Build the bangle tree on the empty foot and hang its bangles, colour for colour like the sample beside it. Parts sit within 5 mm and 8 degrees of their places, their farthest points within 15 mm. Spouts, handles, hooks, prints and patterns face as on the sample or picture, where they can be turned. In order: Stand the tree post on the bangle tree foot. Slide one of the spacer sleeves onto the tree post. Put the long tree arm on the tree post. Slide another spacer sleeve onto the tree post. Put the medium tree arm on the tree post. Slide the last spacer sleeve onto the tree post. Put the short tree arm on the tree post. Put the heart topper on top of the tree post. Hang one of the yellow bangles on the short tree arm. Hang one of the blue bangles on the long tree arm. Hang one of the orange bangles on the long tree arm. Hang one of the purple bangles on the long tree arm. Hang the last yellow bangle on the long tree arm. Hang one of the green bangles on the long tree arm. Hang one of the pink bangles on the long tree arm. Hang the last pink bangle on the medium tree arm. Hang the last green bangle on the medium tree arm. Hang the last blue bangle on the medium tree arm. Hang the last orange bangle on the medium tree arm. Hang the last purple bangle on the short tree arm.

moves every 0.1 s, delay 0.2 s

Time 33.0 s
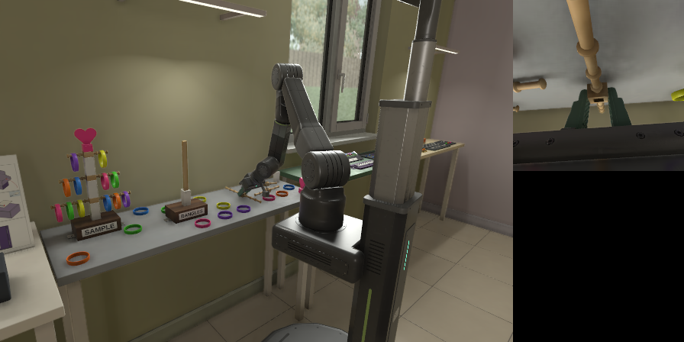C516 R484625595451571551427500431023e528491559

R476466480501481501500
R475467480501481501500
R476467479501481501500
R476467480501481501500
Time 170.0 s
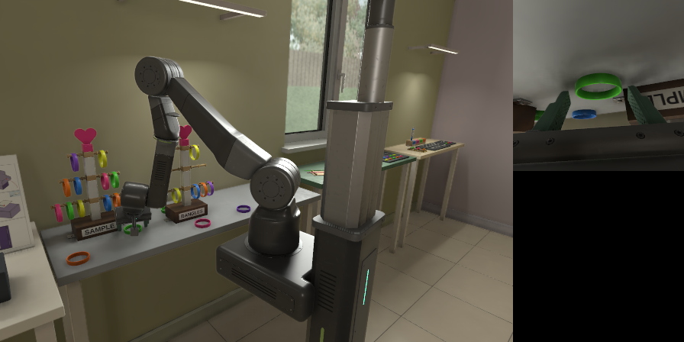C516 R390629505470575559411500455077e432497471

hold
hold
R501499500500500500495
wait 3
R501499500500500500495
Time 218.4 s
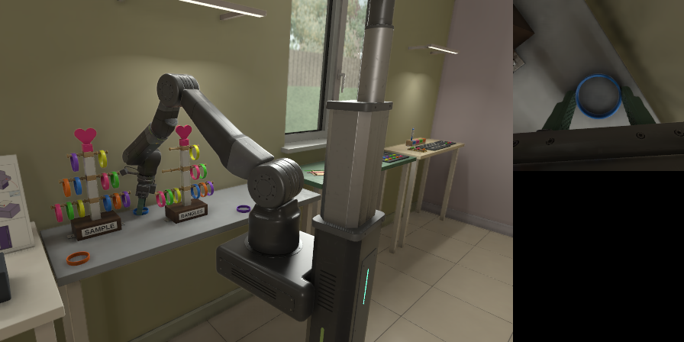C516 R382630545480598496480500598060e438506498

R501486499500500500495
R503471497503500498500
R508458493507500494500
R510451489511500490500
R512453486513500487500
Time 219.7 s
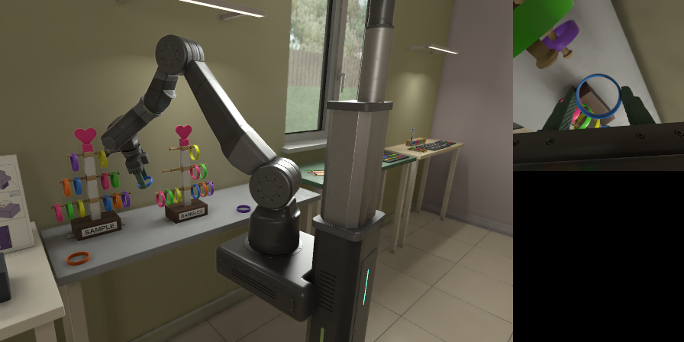C516 R395594530516592537476468592060e447483471

R511491483514502486500
R510492485514502486500
R511492489514503486500
R511491492513503486500
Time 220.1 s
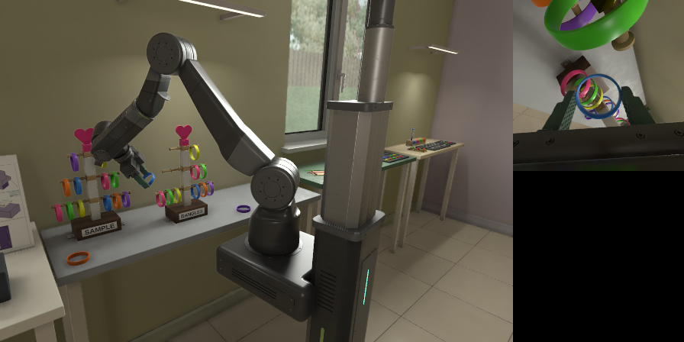C516 R400589522534577555470454583060e443484463

R511492495513503485500
R511492498514503485500
R511494501513503485500
R510494503513503486500
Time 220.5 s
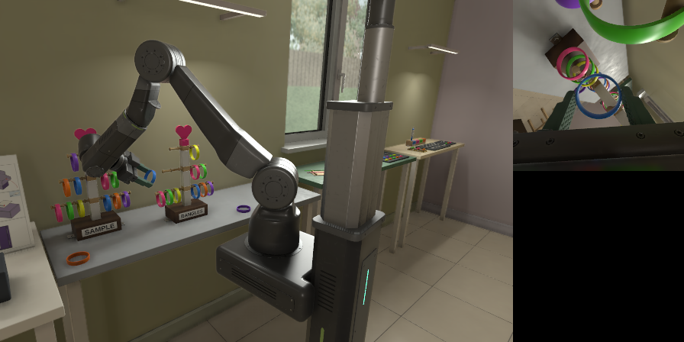C516 R404586519550555566462445574060e436489459

R509496505512503487500
R507498506511503488500
R506499506508503490500
R504500505506502493500
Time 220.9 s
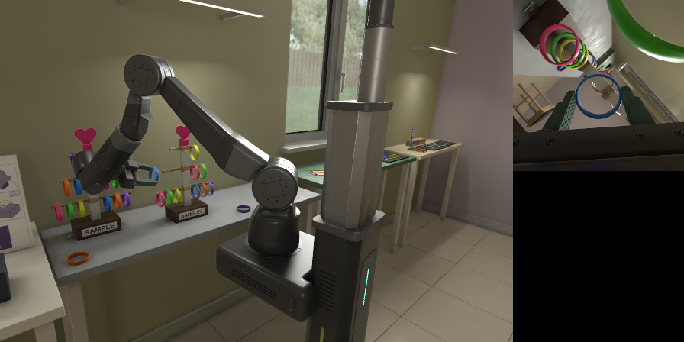C516 R407583520562530572453440565060e429498459

hold
R502499501501500499500
hold
hold
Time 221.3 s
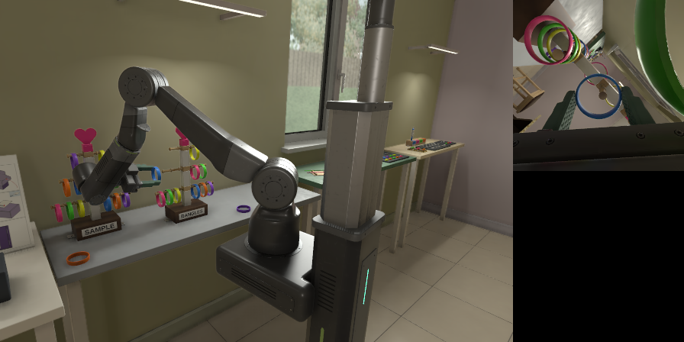C516 R409584522567516573449439561060e425504461

hold
hold
hold
R502500500
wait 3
R508500506
R515500512
R523501519
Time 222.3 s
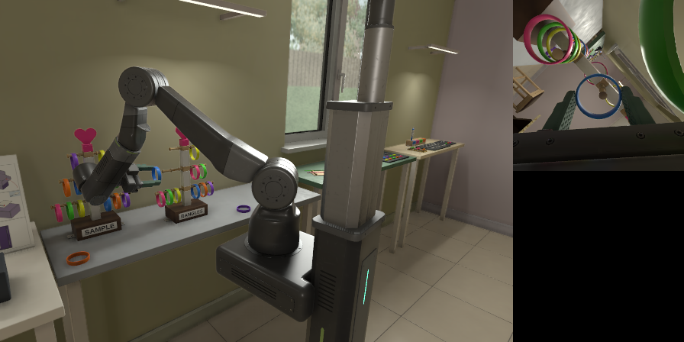C516 R409584522567516573449439561060e425504461

R528501523
R527502522
R522503517
R513506510
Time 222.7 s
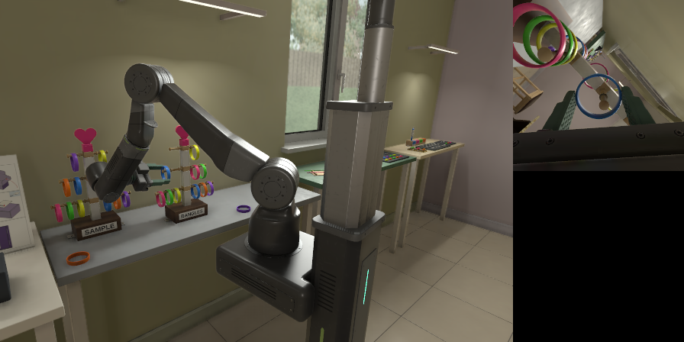C516 R417584529567516573449439561060e428501467

R506507504
R503505501
hold
hold
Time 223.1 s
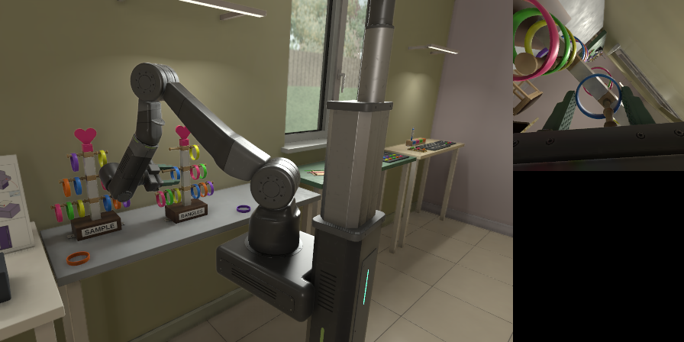C516 R423587534567516573449439561060e429501471

hold
R501499500500500500516
hold
hold
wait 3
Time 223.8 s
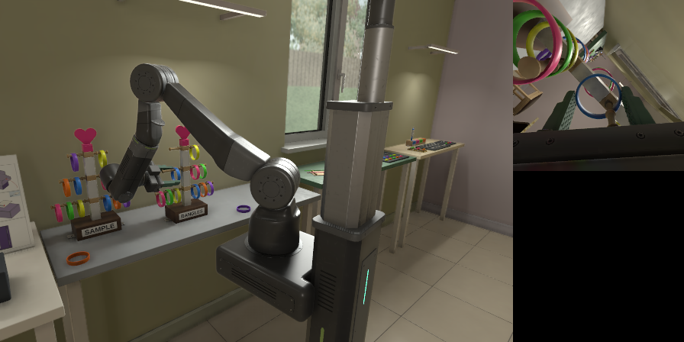C516 R423587534567516573449439561068e429501471

R498499496500500501500
R492498491
R483499483498500504500
R474502475496501510500
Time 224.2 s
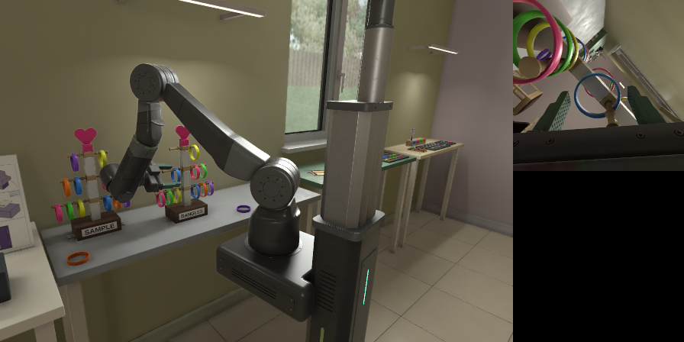C516 R423587534567517573449439561076e429501470

R471505469494502515500
R474509467493503517500
R478512468493504517500
R481514469493504517500
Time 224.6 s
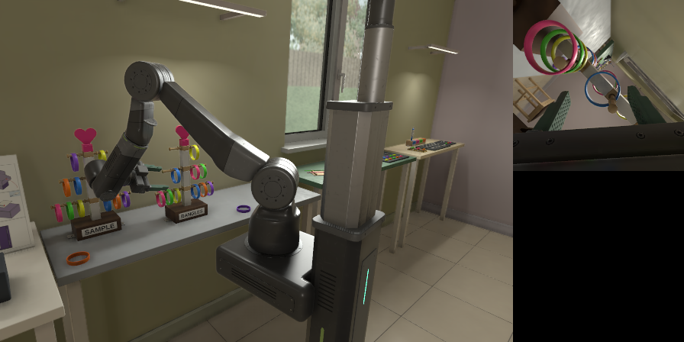C516 R413588524565529571458437565076e428500463

R483515470493505518500
R484514470493506518500
R484515471493506517500
R484515471493506517500
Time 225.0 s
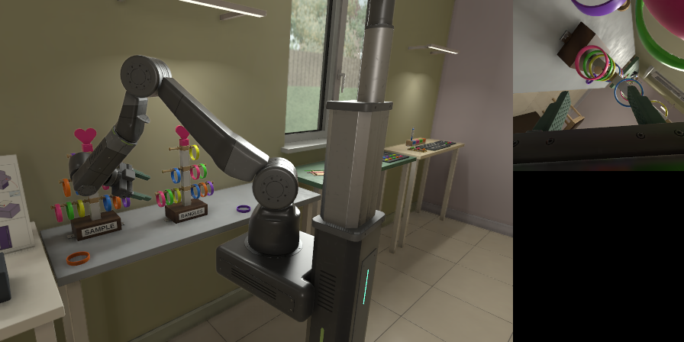C516 R404594510559551563478436573076e429497455

R484515471493506517500
R483514470493506517500
R483515470492506517500
R483515471492506517500
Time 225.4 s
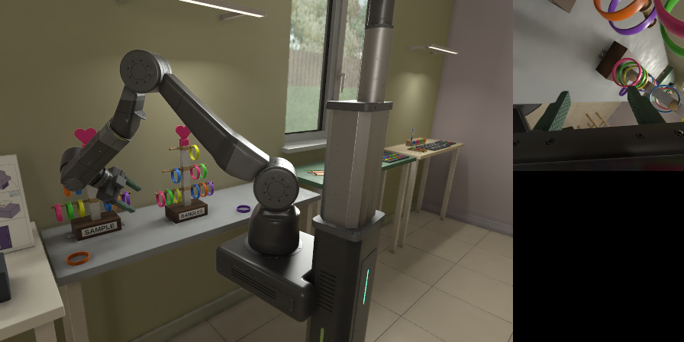C516 R397601497549570552500441581076e431495451

R483514471493506517500
R482513471493506517500
R482513470492506517500
R482513471492506517500
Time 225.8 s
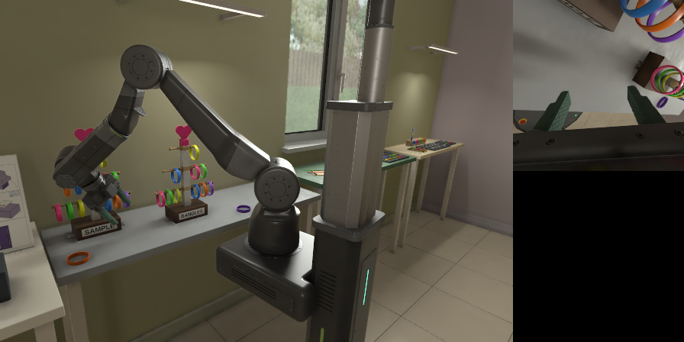C516 R389607485533586540521452585076e433492447

R482513471493506517500
R481513470493506517500
R481512471492506517500
R481511471492506516500
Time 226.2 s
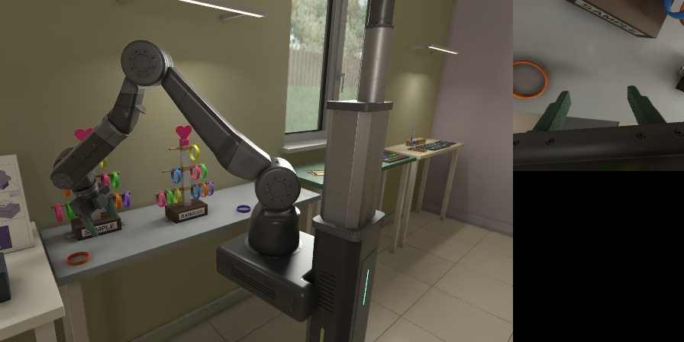C516 R381613472514595528539469587076e434490443

R482510473493505515500
R485509477494504513500
R489506483495504511500
R493504488496503508500
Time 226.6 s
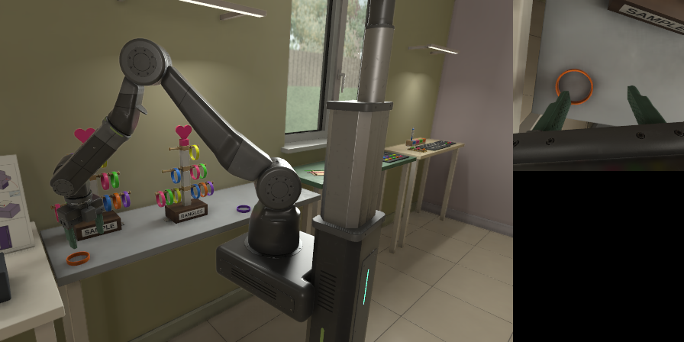C516 R372619460494598517551489585076e435490439

R497502493
hold
R500499500500500501500
hold
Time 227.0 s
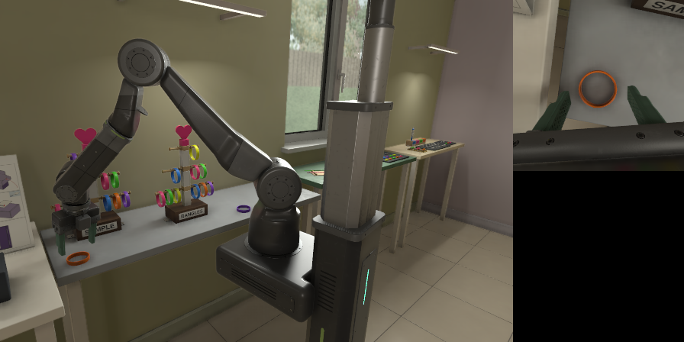C516 R369621454483598512555500583076e435491438

hold
R501505500
R501512500
R501517501
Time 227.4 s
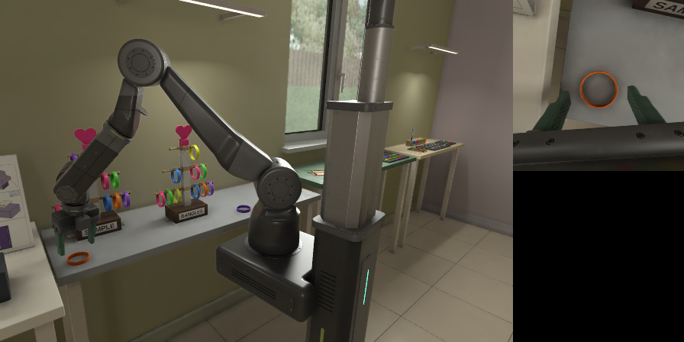C516 R369621454482598512555500583076e435491438

R500518501
R500514501
R500509501
R501503501
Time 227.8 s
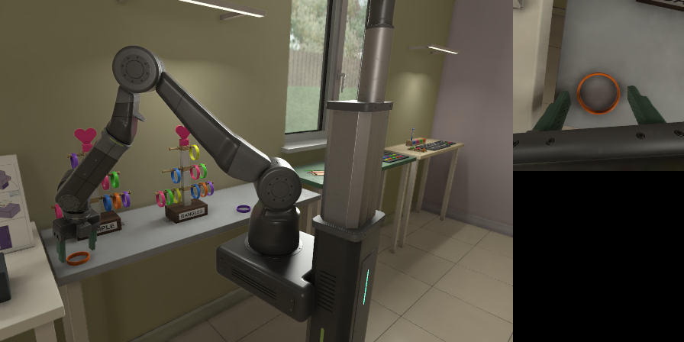C516 R368628454482598512555500583076e431495437

hold
hold
hold
R501499500500500500495
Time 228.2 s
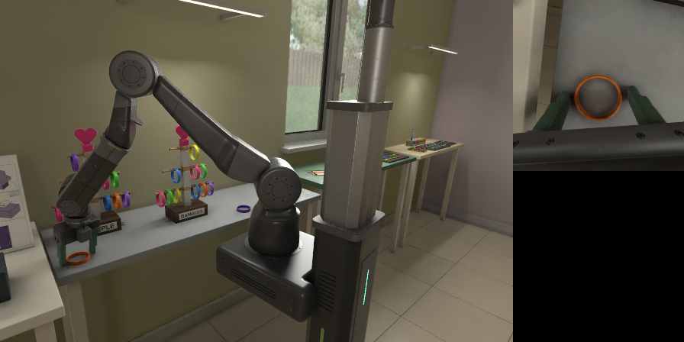C516 R368630454482598512555500583076e430497437

hold
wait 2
R501499500500500500495
hold
R501499500500500500495
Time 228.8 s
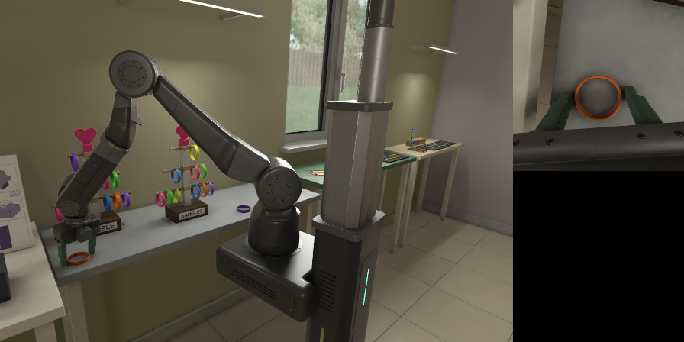C516 R368630454482598512555500583066e430497437

hold
R501499500500500500495
hold
R501499500500500500495
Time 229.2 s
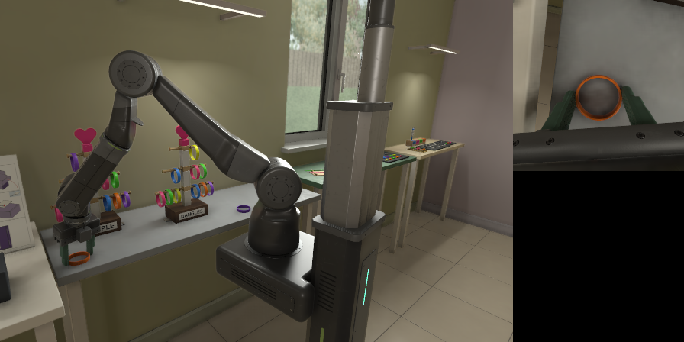C516 R368630454483598512555500583061e429497437

hold
R502495500
R502486501
R506478507502499496500
R513473517506497490500
R518475525508497486500
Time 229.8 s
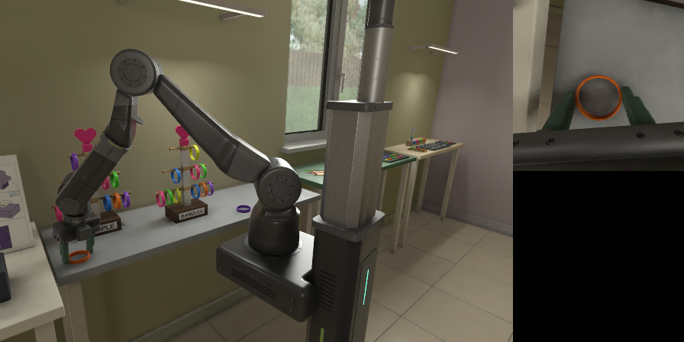C516 R368628454483598512555500583060e431495438

R520479528509497484500
R522484529510496483500
R522484529511496483500
R521484529510497483500
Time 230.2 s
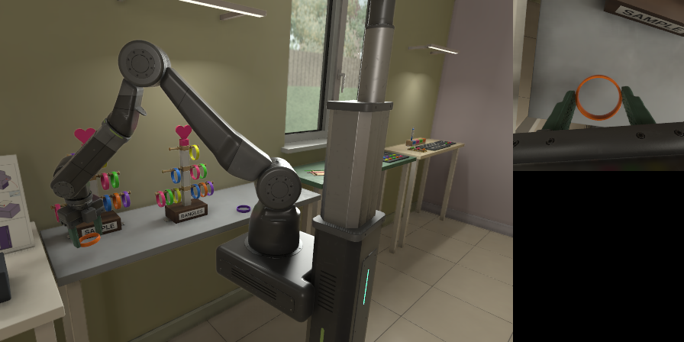C516 R375618464500598521550482585060e434491440

R521484529510497483500
R521483529510496483500
R521482529510496483500
R520482529510496483500
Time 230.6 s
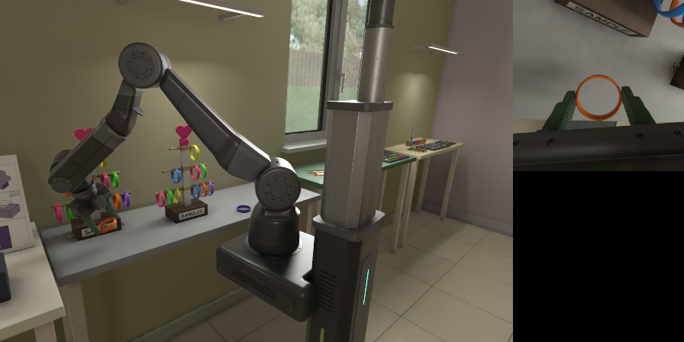C516 R383612476522591536538458583060e433492443

R520482529510496483500
R520482528510497483500
R520482528510497483500
R519481528510496482500
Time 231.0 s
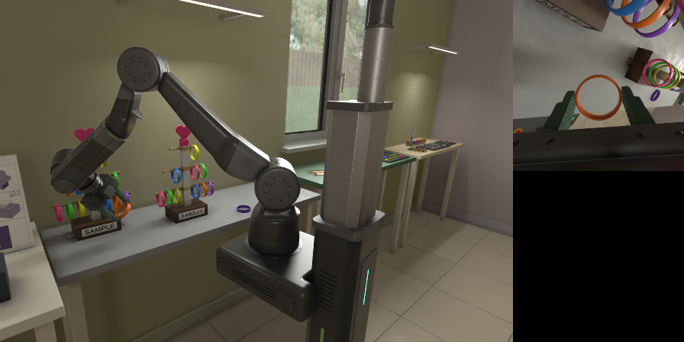C516 R391604489540577550520439577060e431494446

R519481529510496482500
R518481529510497483500
R518481528510497483500
R517480528509497483500
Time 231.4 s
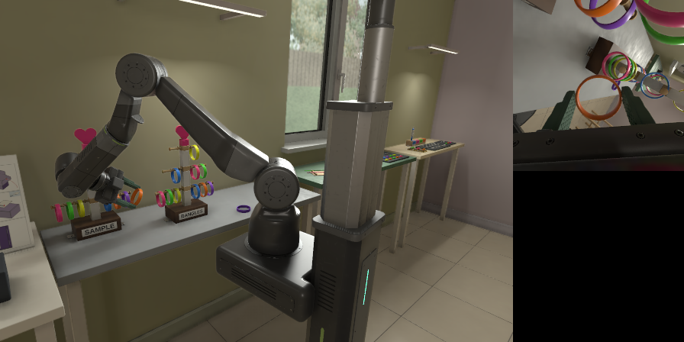C516 R399597501554556563498426567060e428498450

R516481529509496483500
R514483528509497484500
R512485524508497486500
R509488519506498489500
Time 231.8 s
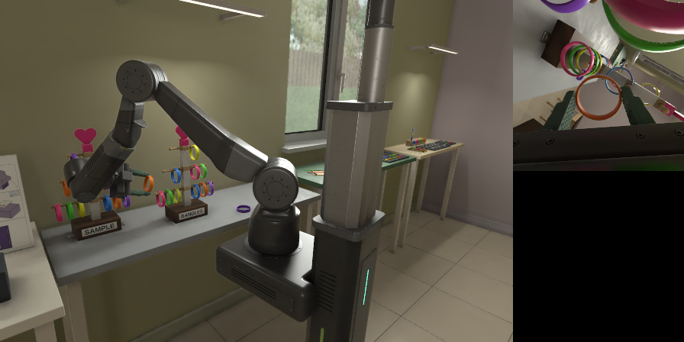C516 R405589513562532571476421556060e426501455

R506492513505499493500
R504496508503499496500
hold
R502499501
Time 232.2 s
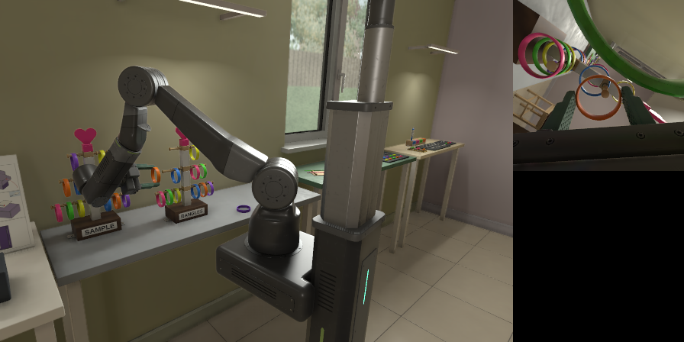C516 R409584522564514575462421548060e425504461

R501499500
hold
R504500503
R511501508
R517502513
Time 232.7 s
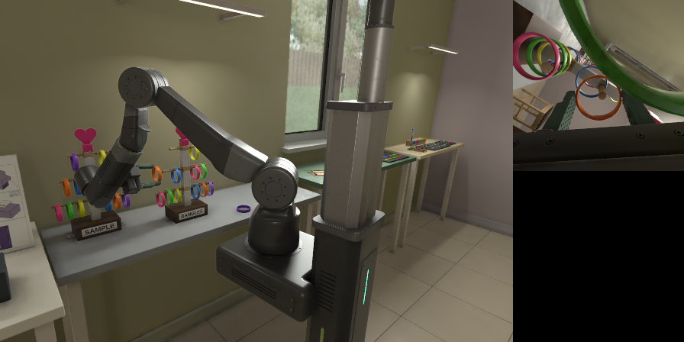C516 R409583523564513576460421547060e425504461

R520503515500501500500
R516506512
R510508507
R504506503
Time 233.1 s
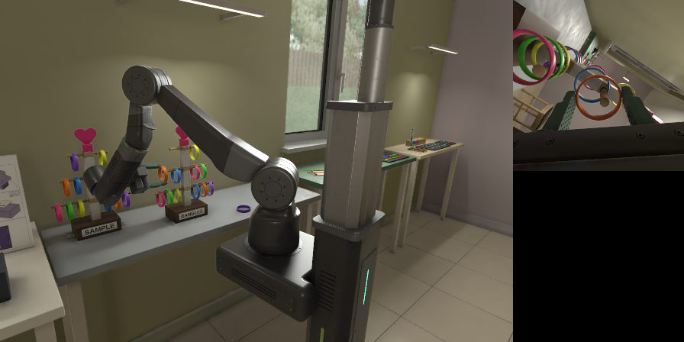C516 R414585527564513576460421547060e426503465

hold
R501500500
hold
hold
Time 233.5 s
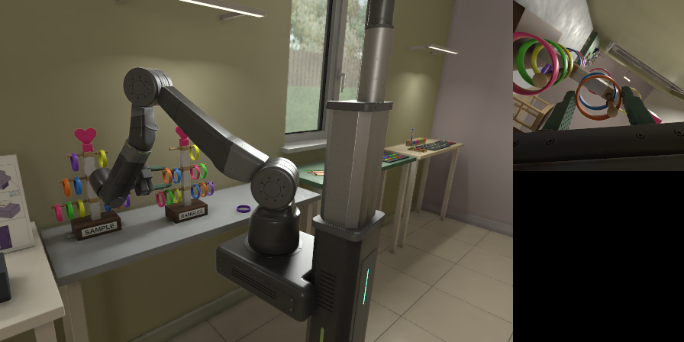C516 R417587529564513576460421547060e426504467

R501499500500500501516
hold
R502499500500500500500
hold
R499499496
R495496490499500501500
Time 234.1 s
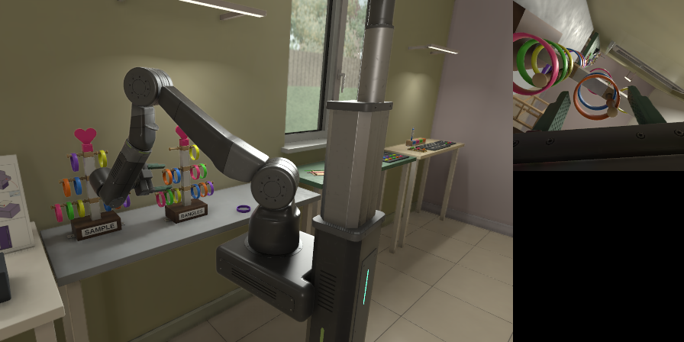C516 R417587529564513576461421547076e426504467

R500491485496500504500
R513484484492500509500
R526484486489499512500
R533489491487499513500
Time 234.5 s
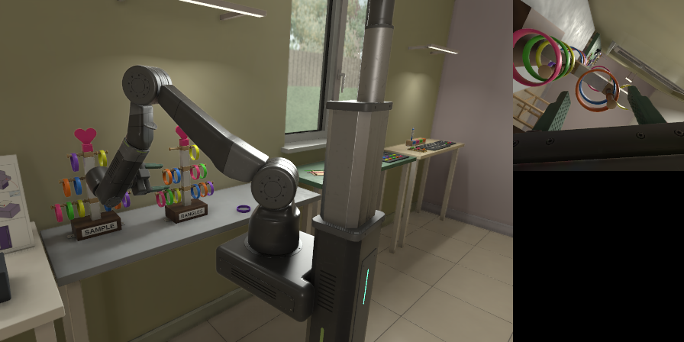C516 R416586526564516575462421549076e427501464

R535497497487500513500
R535503501487500514500
R534507503487499514500
R534509505486499513500
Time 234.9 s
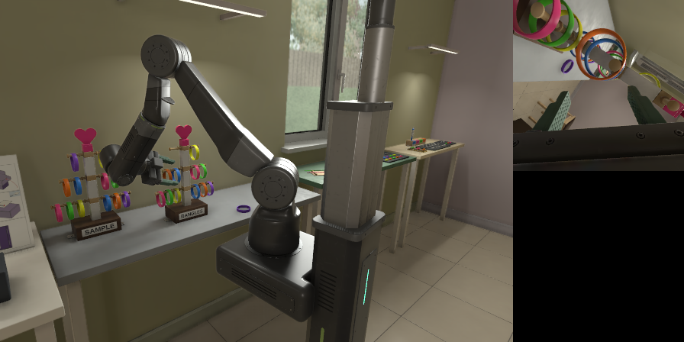C516 R428581522558540571476425562076e443483461

R533511508486499513500
R532512510486499513500
R530512512487499513500
R529513514487499513500
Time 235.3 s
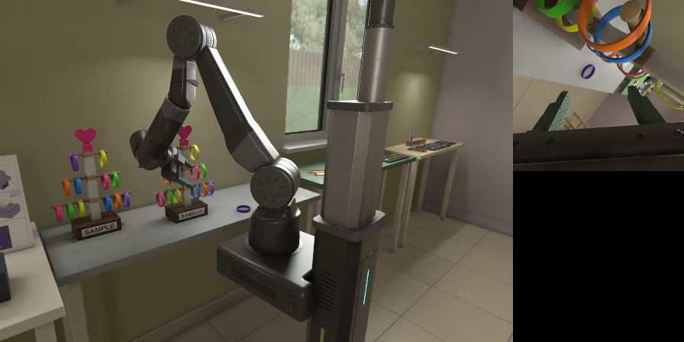C516 R442585524547564561488436576076e459472464

R528514515487499514500
R527514516487499514500
R526515518487499513500
R525516519488498513500
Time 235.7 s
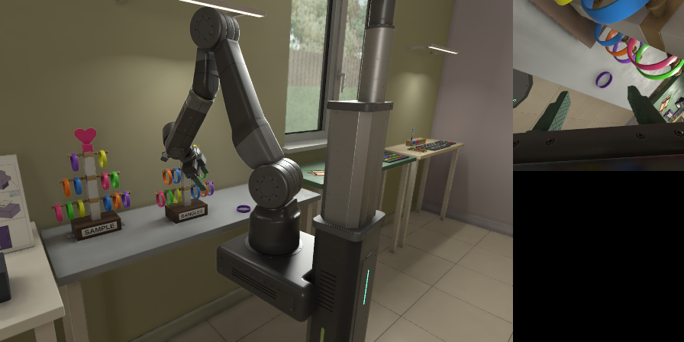C516 R454591530532582547498451587076e472466470

R525518520488498514500
R525519520489499515500
R524519520491499514500
R523518518492498513500
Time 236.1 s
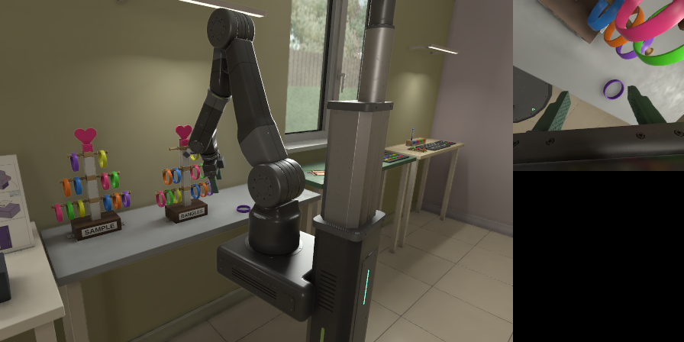C516 R465598539513594530504469595076e481466479

R522518516492498512500
R522519516493498512500
R523520516493498513500
R524521516493498514500
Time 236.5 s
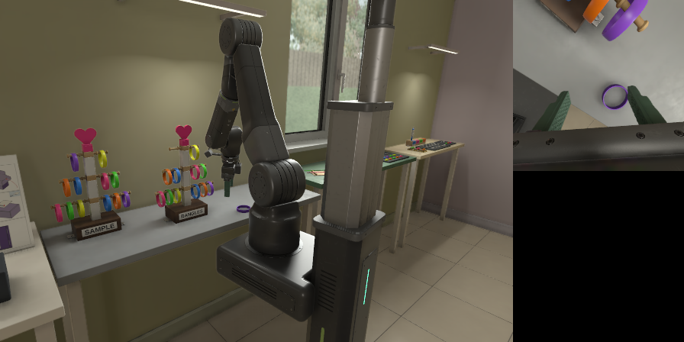C516 R475607547493598517507483598076e487469491

R523521515494498514500
R520519514495498513500
R515514510496498511500
R511509506498499507500
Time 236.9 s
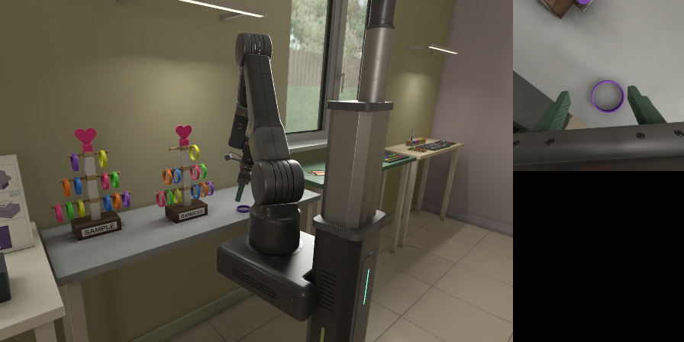C516 R485616554474596507507495600076e497476508

R506504503499500504500
hold
R500500499
hold
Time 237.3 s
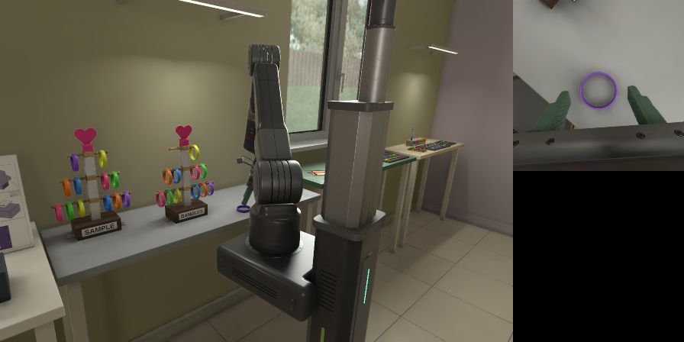C516 R490621558462593503506500600076e504481516

hold
hold
hold
R499499498
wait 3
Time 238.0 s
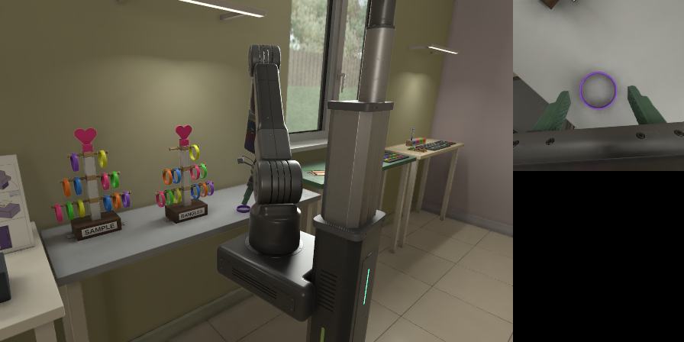C516 R489621558462593502506500600076e504482516

R499506498500499500500
R497513498
R496518499
R496518499500500499500
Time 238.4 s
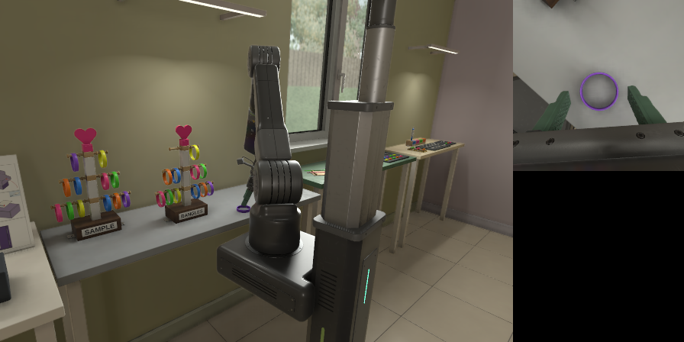C516 R489623558462593502506500600076e504482517

R497514498
R498509499
R499504499
hold
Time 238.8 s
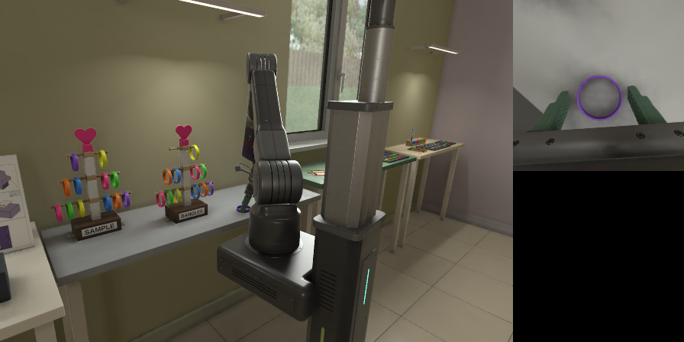C516 R488629558463593502506500600076e502487522

hold
hold
R500499499500500500495
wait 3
R500499499500500500495
